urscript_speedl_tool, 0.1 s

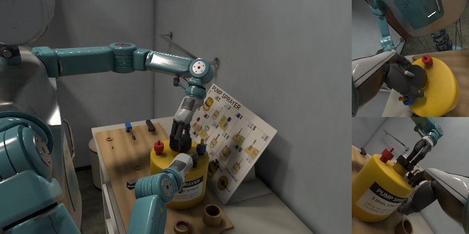R 54 545 660, 27 83 48, 41 -55 73, 70, tips 15 5 125, 24 89 125, 7 90 125. L 40 479 760, 0 100 1, 39 -1 92, 77, tips 15 -1 125, 24 -93 125, 7 -92 125. Base. Camera 696, 2 47 88, 100 -5 0

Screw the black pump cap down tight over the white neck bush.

speedl(in_tool([0.000, 0.000, 0.000, 0.00, 0.00, 0.00]), a=5) # right
rq_move(109) # right
set_thumb([0.000, 0.000, 0.000]) # right
set_index([0.000, 0.000, 0.000]) # right
set_middle([0.000, 0.000, 0.000]) # right
speedl(in_tool([0.000, 0.000, 0.000, 0.08, -0.03, -1.96]), a=5) # left
rq_move(53) # left
set_thumb([0.000, 0.000, 0.000]) # left
set_index([0.000, 0.000, 0.000]) # left
set_middle([0.000, 0.000, 0.000]) # left
set_base([0.000, 0.000, 0.00])
